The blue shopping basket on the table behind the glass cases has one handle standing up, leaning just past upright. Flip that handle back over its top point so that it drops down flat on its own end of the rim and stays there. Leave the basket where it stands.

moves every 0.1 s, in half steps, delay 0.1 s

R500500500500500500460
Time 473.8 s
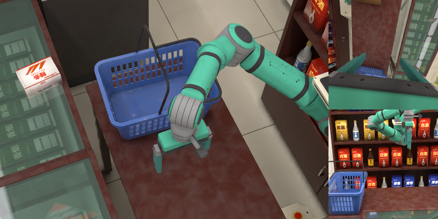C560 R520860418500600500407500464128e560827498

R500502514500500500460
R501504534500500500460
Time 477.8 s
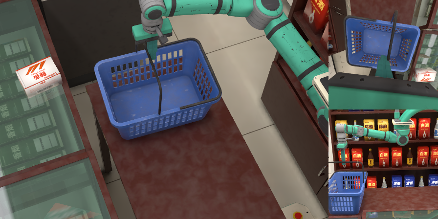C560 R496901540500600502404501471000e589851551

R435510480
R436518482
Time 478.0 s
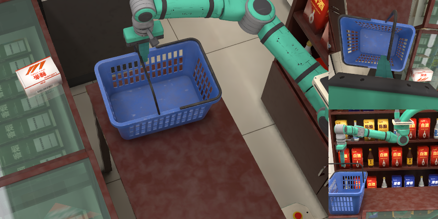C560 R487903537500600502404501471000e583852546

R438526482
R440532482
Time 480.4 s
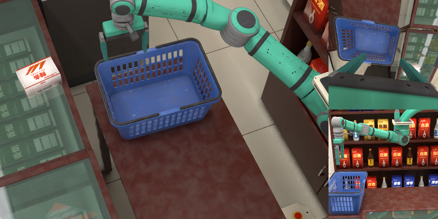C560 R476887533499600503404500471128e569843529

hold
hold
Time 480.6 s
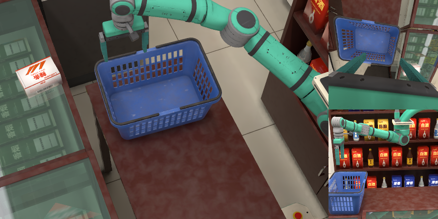C560 R476887533499600503404500471128e569843529

hold
hold
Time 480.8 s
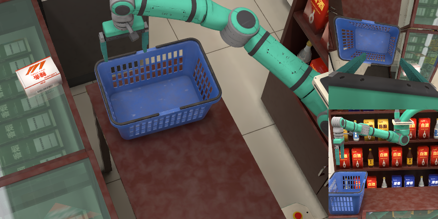C560 R476887533499600503404500471128e569843529

hold
hold
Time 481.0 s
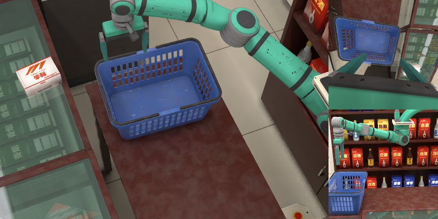C560 R476887533499600503404500471128e569843529

done
